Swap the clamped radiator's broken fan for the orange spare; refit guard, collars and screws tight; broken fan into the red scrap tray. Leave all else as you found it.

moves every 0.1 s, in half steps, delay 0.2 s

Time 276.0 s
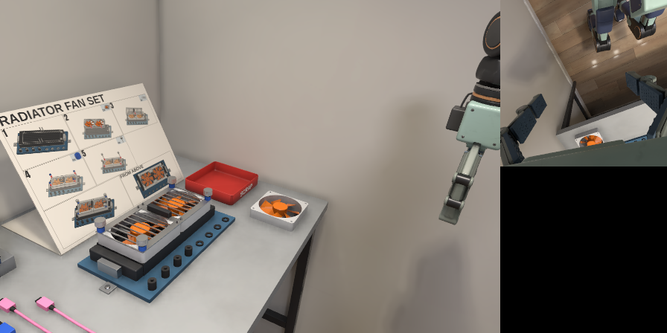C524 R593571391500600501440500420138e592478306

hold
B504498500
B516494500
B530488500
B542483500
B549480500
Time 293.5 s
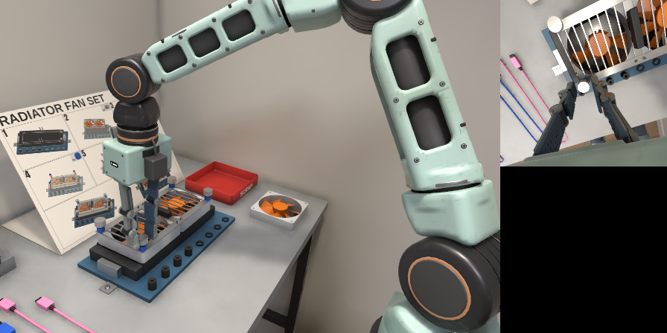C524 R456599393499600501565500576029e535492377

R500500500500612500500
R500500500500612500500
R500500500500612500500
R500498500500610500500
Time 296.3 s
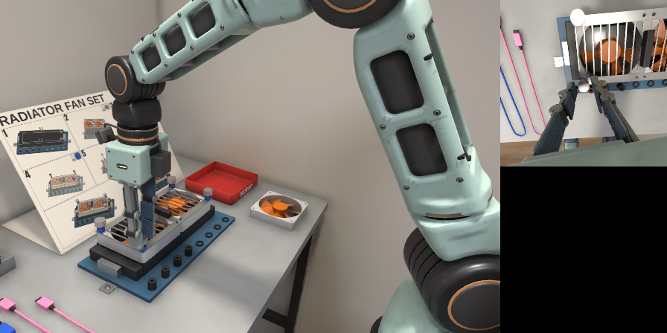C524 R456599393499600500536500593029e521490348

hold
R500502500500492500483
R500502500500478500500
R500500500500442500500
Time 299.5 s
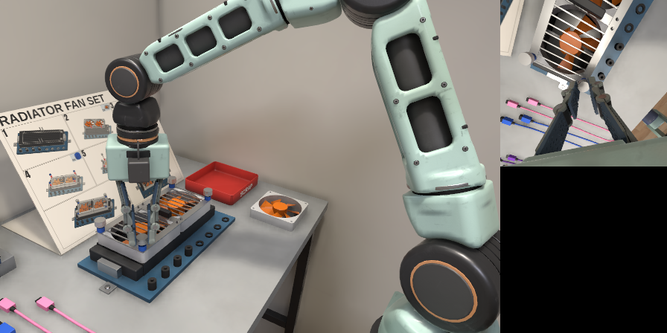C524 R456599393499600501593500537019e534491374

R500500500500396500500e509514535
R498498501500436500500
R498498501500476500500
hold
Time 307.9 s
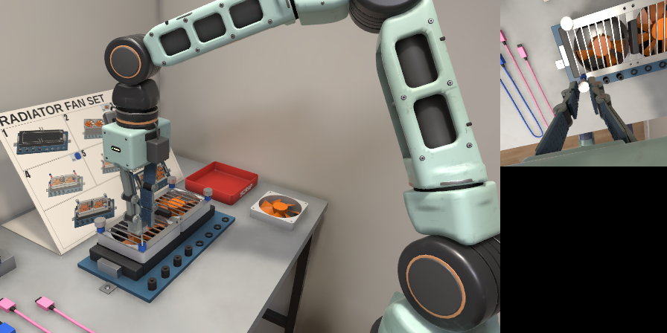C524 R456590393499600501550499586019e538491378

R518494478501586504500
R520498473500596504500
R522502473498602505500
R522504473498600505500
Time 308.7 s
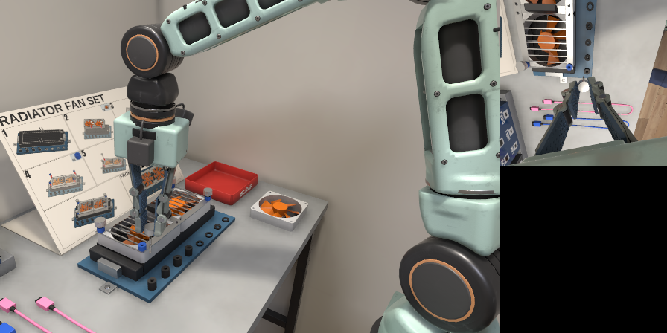C524 R463587384495600503597506476019e545483361

R500552500
R500542500
R500522500
hold
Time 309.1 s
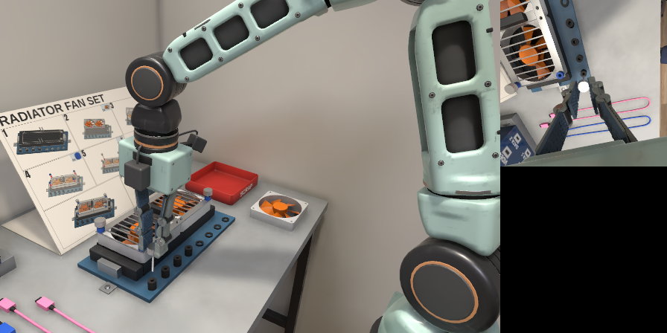C524 R464597383495600504589507456019e542484362

hold
hold
R498506501
R496514501
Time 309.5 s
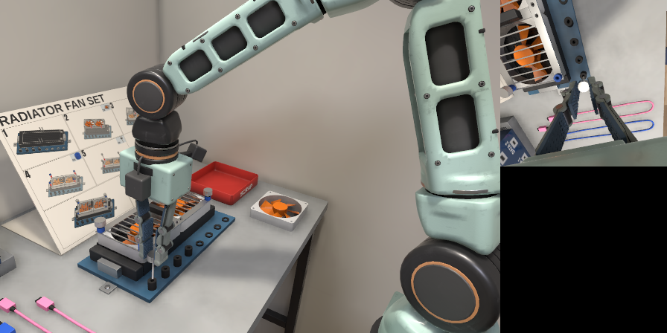C524 R464600383494600504590507456019e541485363

R498518501
R498518501
R498518501
R500516500
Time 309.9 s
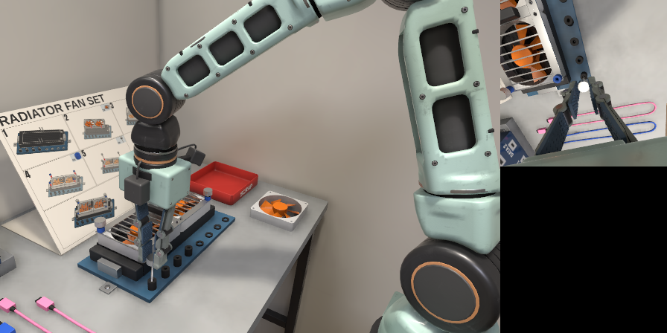C524 R463602383494600504590507456019e540485364

R500508500
hold
R500500500500502500500
hold
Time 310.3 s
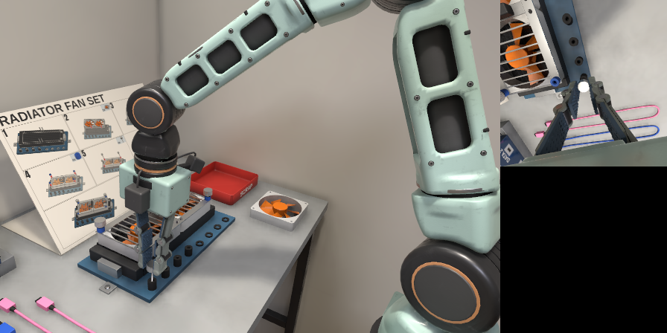C524 R463605383494600504590507456019e538486366

hold
R500500500500500500511
hold
hold
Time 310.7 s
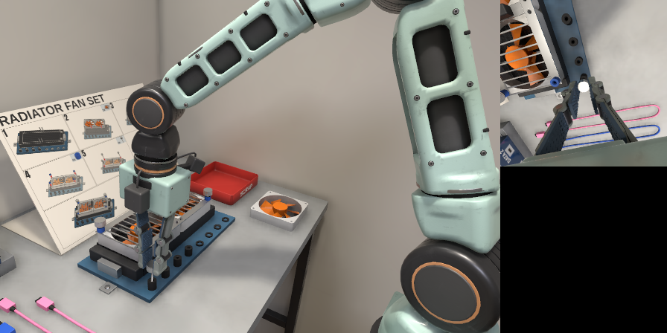C524 R463605383494600504589507455019e538486366

hold
R500496500
R500476500497500499500
R500454500496500495500
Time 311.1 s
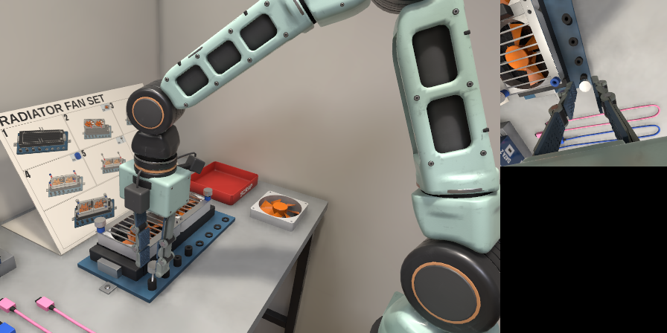C524 R463605383494600504589507455030e538486366

R498446501497502493500
R493454505497508493500
R483468513499526496500
R470484522497546499500
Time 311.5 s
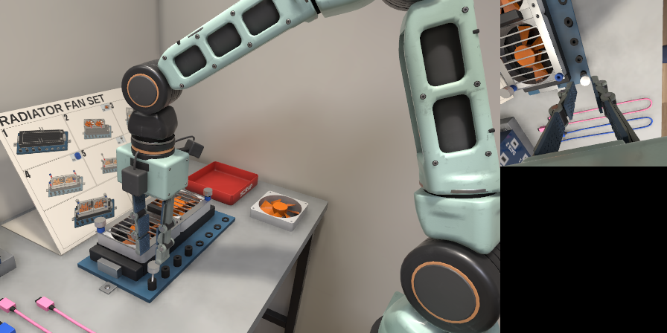C524 R463597383497600502589503455030e540485364

R451494533497572499500
R436500545499594498500
R427502549500604500500
R427500549501604502500
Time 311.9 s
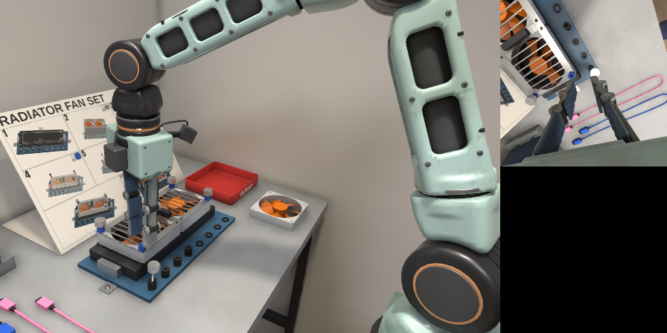C524 R457592388499600500568501427030e535488367

R432500547501600502500
R440500544501592502500e448540515
R456502531503578501500e461530510
R473502519503570501500
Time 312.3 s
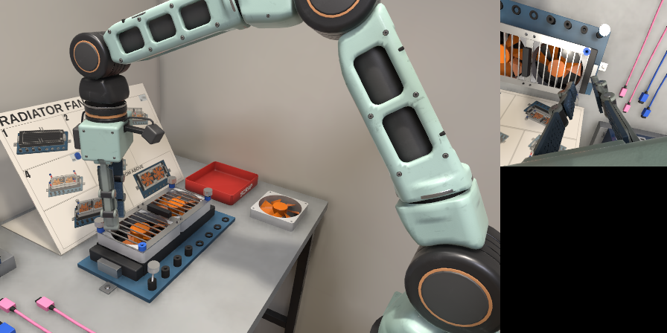C524 R441592399500600500497500400030e520497371

R485504510501580502500
R490506508501596502500
R491506505501606502500
R494508502501606502500
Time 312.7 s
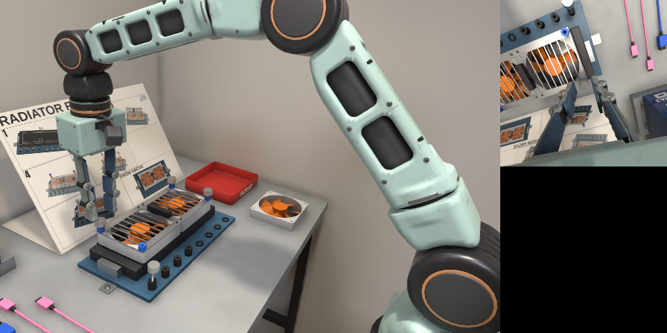C524 R434593404500600501441500419030e513502372

R497508503500606500500
R498508501500608500500
R498508501500606500500
R500508500500606500500
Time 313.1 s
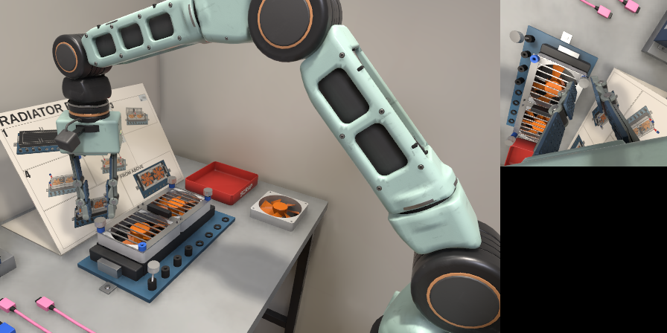C524 R433594405500600501401500488030e510503368

R501508502500608500500
R500508500501608502500
R500508500501606502500
R500506500500606500500
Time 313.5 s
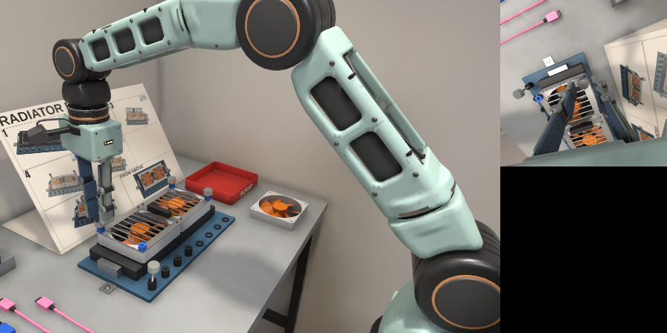C524 R433596405500600500423500564030e507504364

R500508500500606500500
R500508500500604500500
R500508500500586500500
R500504500500562500500
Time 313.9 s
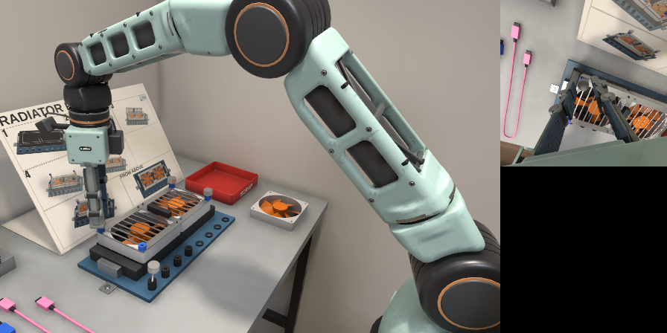C524 R432598405499600501494499600030e505505359

R500502500500534500500
hold
hold
hold
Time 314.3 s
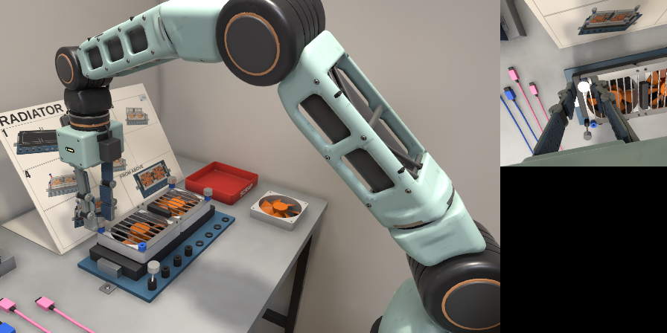C524 R433599405499600501542500591030e503506356

R499500498500492500482
R499500498500478500500
R500500500500442500500
R500500500500406500500
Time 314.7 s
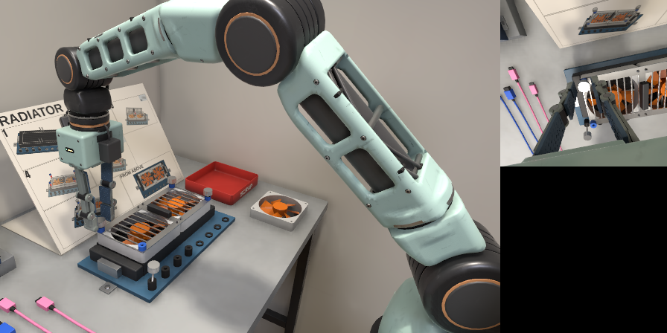C524 R432599404499600501538500593025e503506356

R500498500500390500500
R500498500500388500492
R500498500500388500500
R500498500500388500500
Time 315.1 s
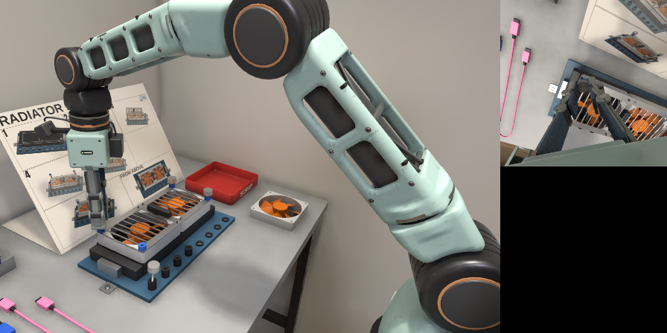C524 R433599405499600501470499595019e505505360

R500498500500388500500
R500498500500388500500
R500498500500390500500
R500498500500390500500
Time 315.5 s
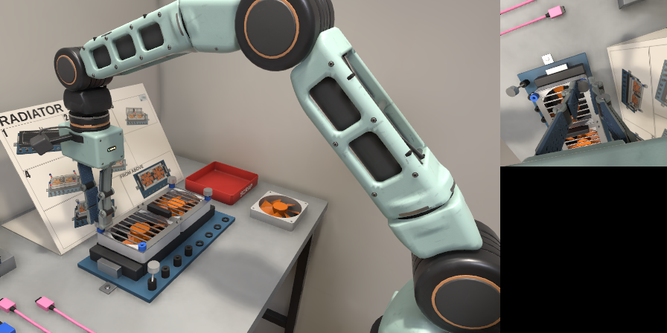C524 R433599405499600501408499539019e507504364

R500498500500388500500
R500498500500388500500e513502529
R498498501500386500500
R497498499500388500500
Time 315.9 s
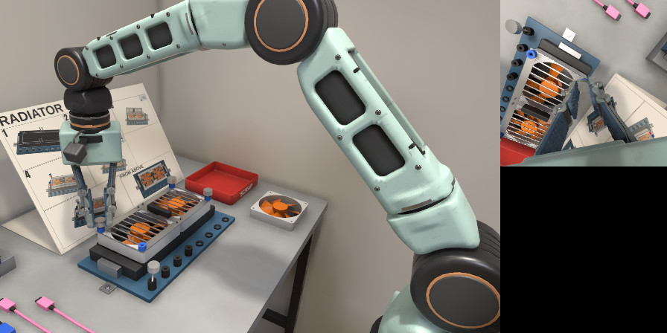C524 R433599405499600501410500457019e510504369

R497498499500388500500
R497498499500388500500
R497498499502388499500
R499498498502388499500
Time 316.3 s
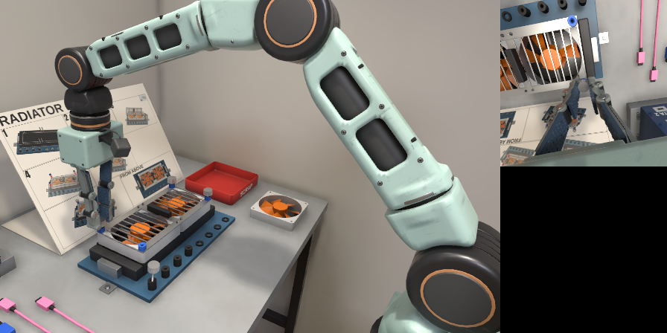C524 R433599405499600501474500404019e512505375

R499500498500388500500
R499500498500388500500
R497500499500388500500
R499500498500390500500
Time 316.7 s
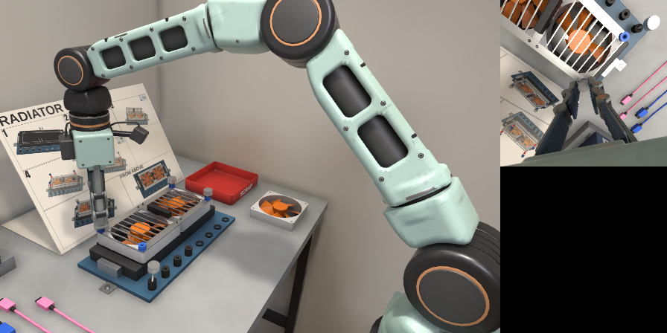C524 R433599405500600501556501417019e514506380

R499498498500388500500
R499498498500388500500
R499500498500388500500
R499500498499388498500
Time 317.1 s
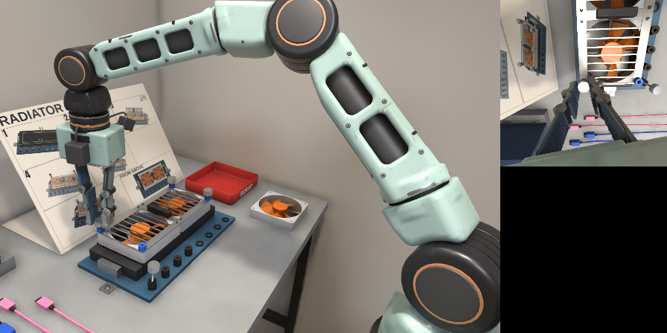C524 R433599405499600501599501487019e516508384

R499500498499388498500e508520531
R499500498500388500500
R499500498500388500500
R499500498499396498500
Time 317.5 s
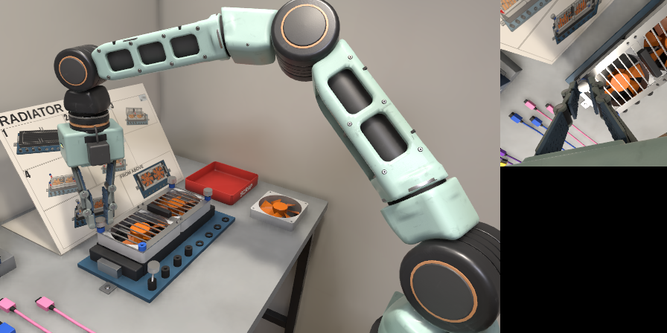C524 R433599405499600502575499566019e518511390

R499500498499436498500
R499500498498478501500
hold
hold
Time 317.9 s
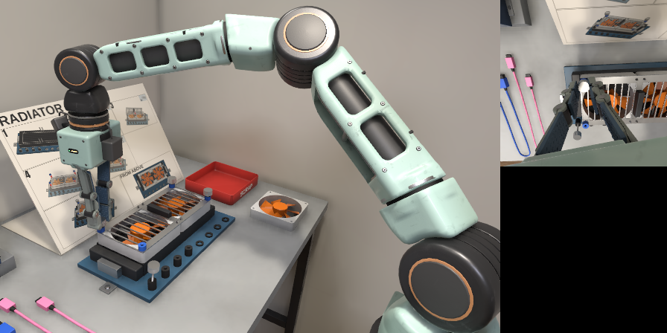C524 R433599405500600501523499597019e519514395

R499500498500510500510
R500500500500524500500
R500500500498560501500
R501500502498594501500
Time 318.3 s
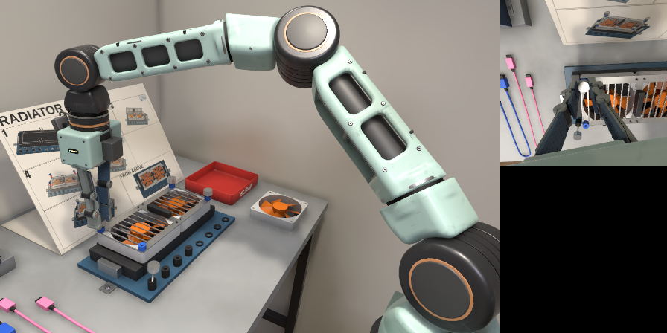C524 R433599405499600501527499596021e519514395

R500500500500608500500
R502500499500612500500
R500500500500612500500
R500500500500612500500
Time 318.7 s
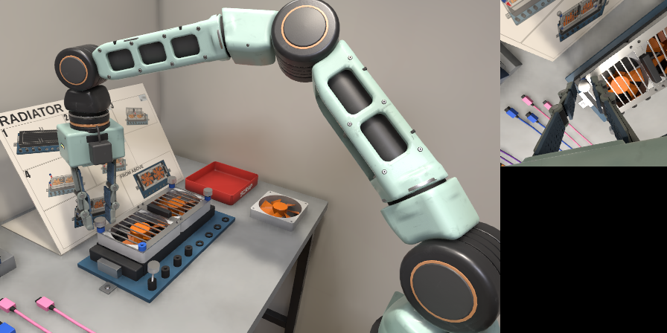C524 R433599405499600501583500556029e518511391

R500500500500612500500
R500498500500612500500
R500500500500612500500
R500500500500612500500
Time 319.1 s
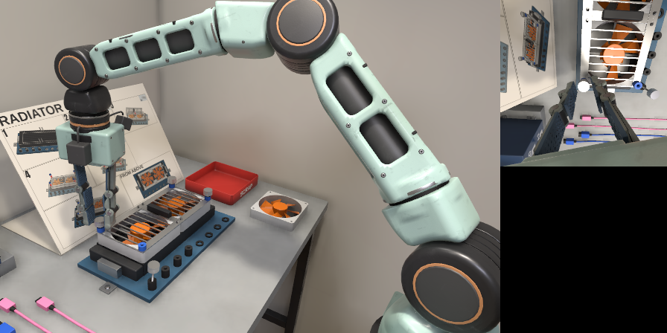C524 R433599405499600501597501474029e516508385

R500500500500612500500e494494483
R500500500500612500500
R500500500500610500500
R500500500500614500500
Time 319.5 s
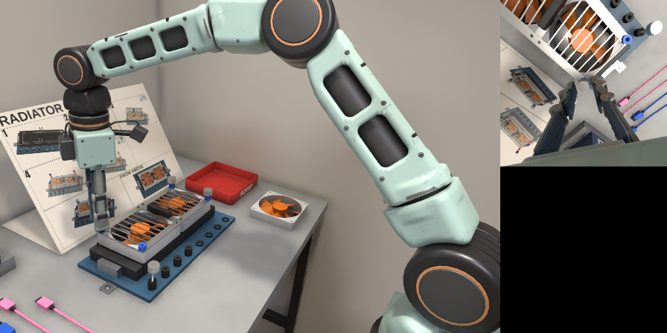C524 R433599405499600501544501410029e514506380

R500500500500612500500
R500500500500610500500
R500500500500610500500
R500500500500612500500
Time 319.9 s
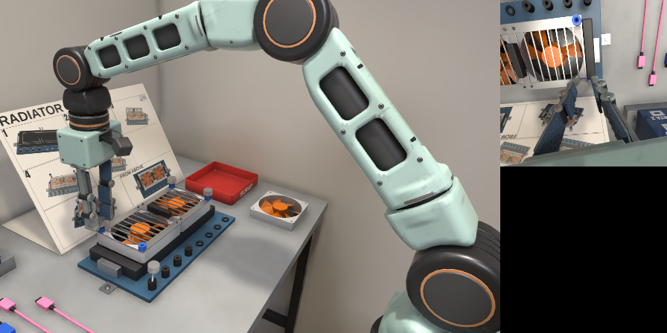C524 R433599405500600501460501408029e512505375

R500500500501612502500
R500500500501610502500
R500500500500612500500
R500500500498612501500
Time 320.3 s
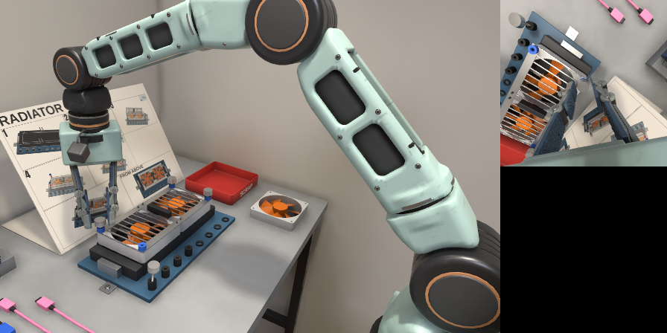C524 R433599405499600501405500469029e510504370

R500500500500612500500
R500498500500612500500
R499500498500612500500
R502500499500612500500
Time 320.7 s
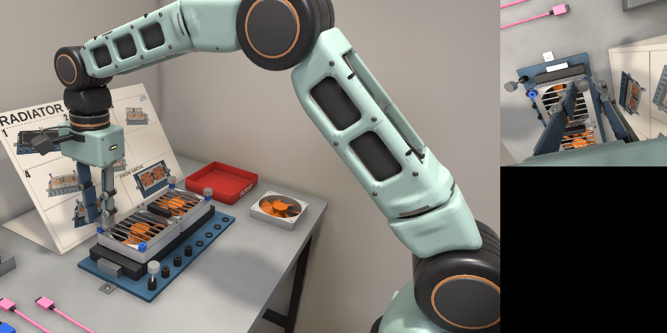C524 R432599405500600501415499552029e507504365

R500500500500612500500
R500502500500612500500
R500502500500610500500
R500500500500604500500
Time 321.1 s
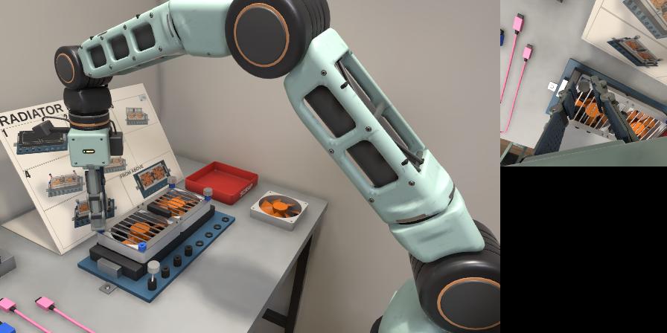C524 R432599405499600500483499599029e505505360

R500498500500566500500
hold
hold
hold
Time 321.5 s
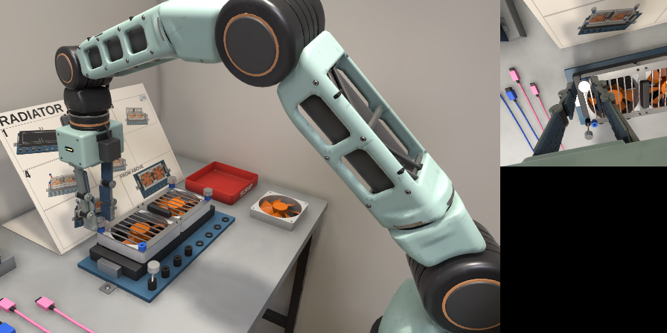C524 R433599404499600500543500590029e503506356

R500500500502492499483
R500500500502478499500
R500500500500442500500e510496520
R501500502500408500500
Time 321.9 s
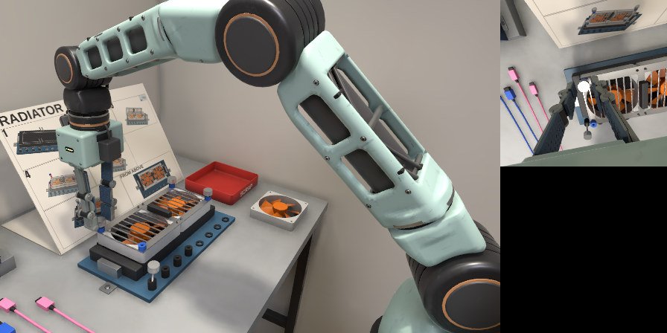C524 R433599404500600501538499592029e503506356

R501500502500392500500
R500500500500388500500
R500500500500386500500
R500500500499388498500
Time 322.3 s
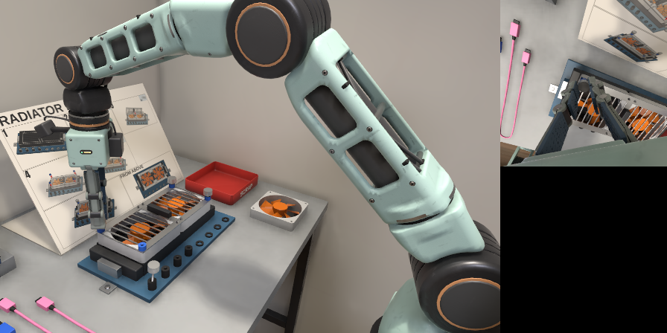C524 R433599405499600501471499596020e505505360

R500500500499388498492
R500500500500388500500
R500500500498390501500
R500500500499386498500
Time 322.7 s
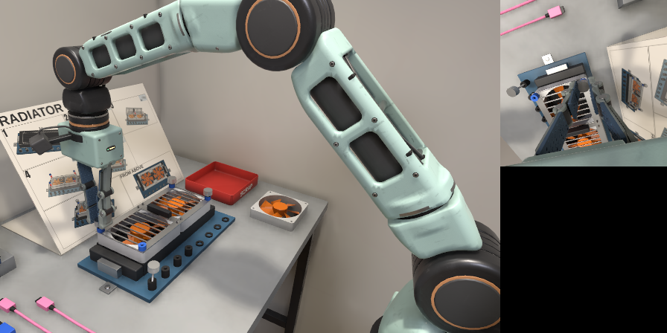C524 R433599405500600501408499540019e507504365

R500500500499388498500
R500500500500388500500
R500500500500388500500
R498500501499388498500
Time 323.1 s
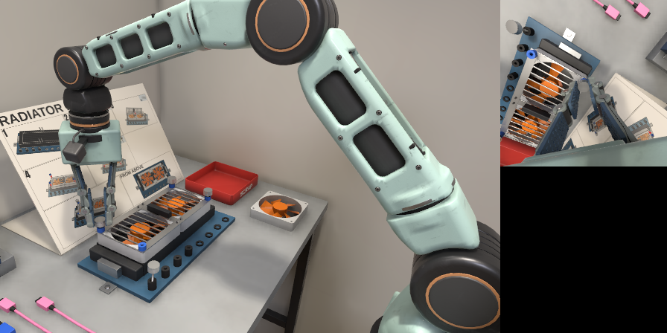C524 R433599405499600501410500457019e510504369

R498500501499388498500
R498500501500386500500
R500500500500388500500
R500500500500388500500
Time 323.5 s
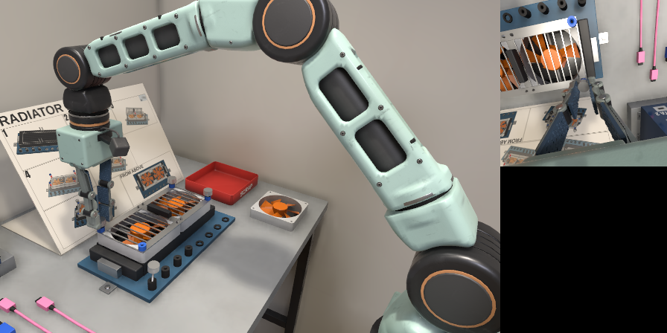C524 R433599405500600501473501404019e512505374

R500500500500388500500
R500500500500390500500
R499500498500388500500
R499500498500388500500
